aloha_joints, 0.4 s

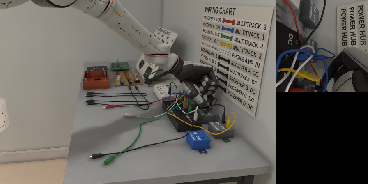R joints -57 75 50 -88 31 35, 649 656 53, 62 -27 -73, 41 91 1, 0, tips 23 53 155, 26 79 157, 10 64 88, -15 61 79, -32 59 72. Torso joints 590. Base. Camera 570 -259 422, -20 92 -34, 98 21 0
[-0.995, 1.312, 0.868, -1.527, 0.546, 0.603, 0.00, 0.023, 0.053, 0.155, 0.026, 0.079, 0.157, 0.010, 0.064, 0.088, -0.015, 0.061, 0.079, -0.032, 0.059, 0.072, 0.590, 0.000, 0.000, 0.000]

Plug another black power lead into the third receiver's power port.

[-0.989, 1.304, 0.867, -1.512, 0.542, 0.583, 0.00, 0.025, 0.062, 0.151, 0.027, 0.069, 0.152, 0.009, 0.064, 0.088, -0.015, 0.061, 0.079, -0.031, 0.059, 0.072, 0.589, 0.000, 0.000, 0.000]
